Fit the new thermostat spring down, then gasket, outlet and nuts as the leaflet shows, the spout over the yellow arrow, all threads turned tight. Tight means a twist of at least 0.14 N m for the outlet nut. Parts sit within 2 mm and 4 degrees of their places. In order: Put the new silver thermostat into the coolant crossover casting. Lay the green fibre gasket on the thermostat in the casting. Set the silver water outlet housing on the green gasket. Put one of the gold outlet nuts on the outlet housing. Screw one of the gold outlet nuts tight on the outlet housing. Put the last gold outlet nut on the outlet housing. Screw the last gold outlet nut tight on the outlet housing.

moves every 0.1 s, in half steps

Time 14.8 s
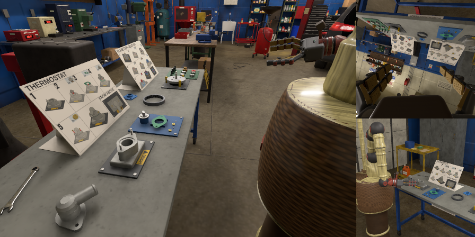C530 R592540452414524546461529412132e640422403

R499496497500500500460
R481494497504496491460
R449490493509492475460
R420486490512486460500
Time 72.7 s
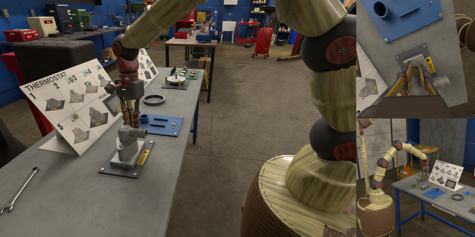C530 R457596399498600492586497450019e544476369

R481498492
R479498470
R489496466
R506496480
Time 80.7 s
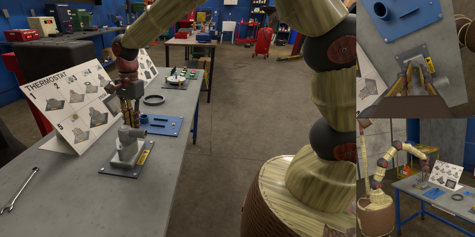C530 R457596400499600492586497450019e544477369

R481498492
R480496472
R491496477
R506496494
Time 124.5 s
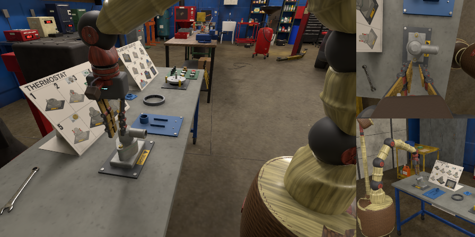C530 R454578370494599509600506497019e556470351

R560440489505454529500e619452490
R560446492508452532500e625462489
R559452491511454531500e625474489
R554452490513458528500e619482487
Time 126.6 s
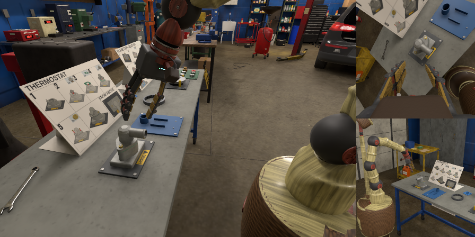C530 R472562366458590508581534547059e597460345

done
